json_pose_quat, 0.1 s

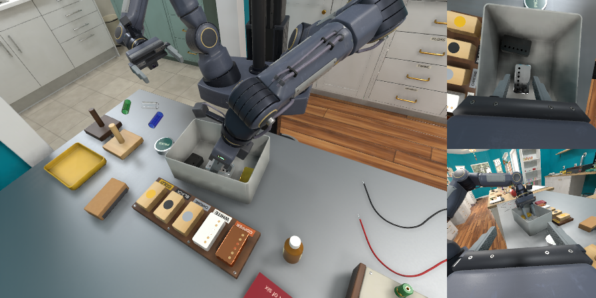R 383 -167 177, 48 86 -15, 86 -50 -10, 110. L 566 74 46, -3 -44 -90, -100 6 0, 48. Camera 889 276 502, -59 -34 -74, -38 92 -12
{"right": {"position": [0.383, -0.167, 0.177], "rotation": [0.358, -0.674, -0.349, -0.543], "gripper": 0.110}, "left": {"position": [0.566, 0.074, 0.046], "rotation": [0.164, 0.669, -0.709, 0.152], "gripper": 0.048}}

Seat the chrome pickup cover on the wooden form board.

{"right": {"position": [0.383, -0.166, 0.177], "rotation": [0.358, -0.674, -0.349, -0.544]}, "left": {"position": [0.564, 0.074, 0.041], "rotation": [0.164, 0.668, -0.709, 0.156]}}
